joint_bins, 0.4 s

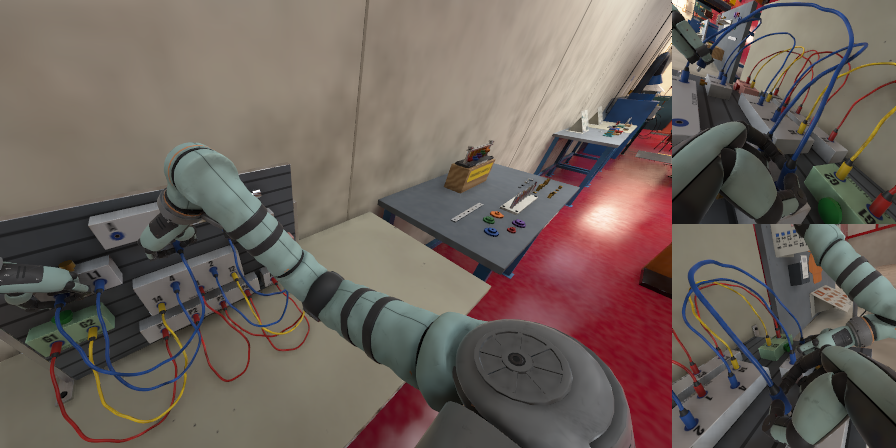R joints 64 9 -10 97 86 -132 -9, 543 -26 340, 58 -14 -80, 0 98 -18, 3, tips 15 27 90, 17 47 92, 5 38 52. L joints 61 20 1 78 97 -134 -22, 592 167 269, 35 16 -92, 1 98 18, 2, tips 17 -29 90, 16 -49 92, 5 -38 53. Torso joints 290. Base. Head -38 31. Camera 104 -56 637, 64 -52 -57, -61 -79 5

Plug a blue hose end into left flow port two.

128 128 128 128 128 128 127 1 128 128 128 128 128 128 128 128 128 129 128 128 127 127 129 127 0 128 128 128 129 129 127 128 128 128 128 128 128 128 128 128
